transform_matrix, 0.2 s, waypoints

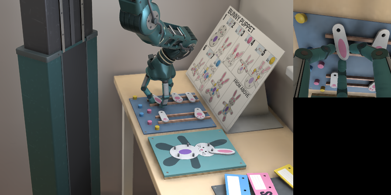R 63 288 18, 0 0 -100, 94 33 0, 31, tips 0 -23 152, 21 12 152, -21 12 152. Base. Camera 722 -1007 831, -42 77 -48, 87 49 3
matrix: -0.333 0.943 0.002 0.063 0.943 0.333 -0.003 0.288 -0.004 0.001 -1.000 0.018; gripper: 0.031; thumb: 0.000 -0.023 0.152; index: 0.021 0.012 0.152; middle: -0.021 0.012 0.152
base: 0.000 0.000 0.000

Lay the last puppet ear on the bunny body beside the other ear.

matrix: -0.333 0.943 0.002 0.063 0.943 0.333 -0.003 0.288 -0.004 0.001 -1.000 0.026; gripper: 0.027; thumb: 0.000 -0.018 0.152; index: 0.022 0.012 0.152; middle: -0.017 0.010 0.152
